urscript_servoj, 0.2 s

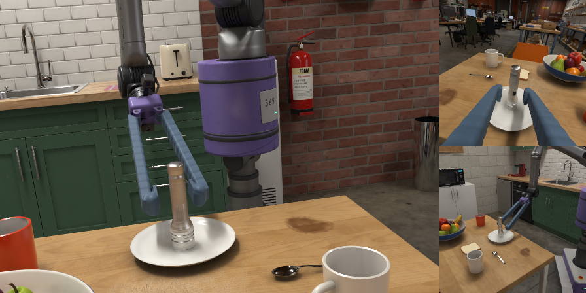R joints 86 61 117 129 60 2, 360 -792 95, 71 -52 -48, -59 -81 -1, 65. Torso joints 202. Camera 905 -1374 388, -57 78 -25, 81 58 -8
servoj([1.5042, 1.0583, 2.0424, 2.2489, 1.0468, 0.0420])
rq_move(167)
set_torso([0.202])

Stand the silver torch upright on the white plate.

servoj([1.5517, 1.0079, 2.1126, 2.2099, 1.0595, 0.0249])
